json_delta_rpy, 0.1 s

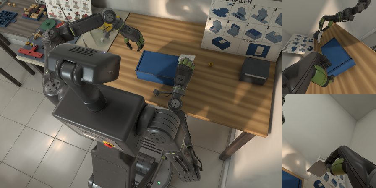R 443 -187 1064, 95 2 -32, 32 0 95, 0, tips 15 42 124, 21 52 125, 4 54 124, -12 51 121, -27 51 109. L 479 104 1041, 0 0 -100, -7 100 0, 30, tips 15 -25 124, 21 -69 125, 4 -70 125, -13 -70 122, -27 -72 109. Base. Camera -160 -318 1866, 40 29 -87, 37 -92 -14

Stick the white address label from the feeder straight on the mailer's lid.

{"right": {"position": {"x": -1.3, "y": 21.2, "z": -0.5}, "rotation": {"roll": 0.0, "pitch": 0.0, "yaw": 0.3}}, "left": {"position": {"x": 0.1, "y": 0.4, "z": -0.1}}}
